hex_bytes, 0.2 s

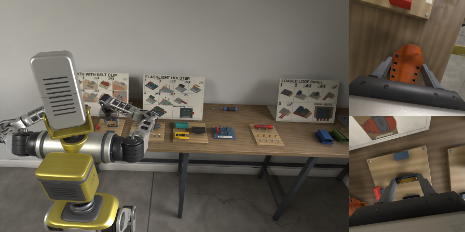R -368 886 1081, 0 98 22, 100 0 0, 56. L -584 909 1017, 21 98 0, -1 0 -100, 76. Base. Camera 916, 2 60 80, 100 -4 0

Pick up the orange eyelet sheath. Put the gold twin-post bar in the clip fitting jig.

800800800800800800AAF800800800800800800666800800800
